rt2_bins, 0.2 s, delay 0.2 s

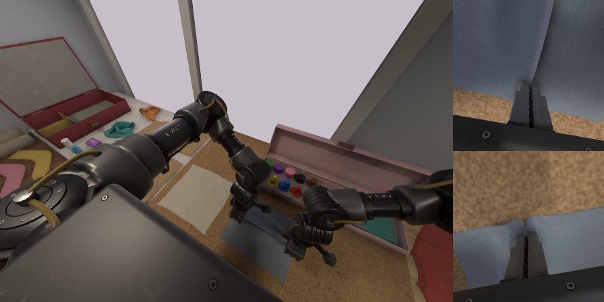R 345 -97 813, 0 0 -100, -100 3 0, 2. L 353 107 813, 1 0 -100, -100 4 -1, 2. Base. Head 30 47. Camera 118 40 1463, 59 34 -73, 50 -87 0

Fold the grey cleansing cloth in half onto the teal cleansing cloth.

0 128 128 135 128 128 128 255 128 128 135 128 128 128 255 128 128 128 128 128
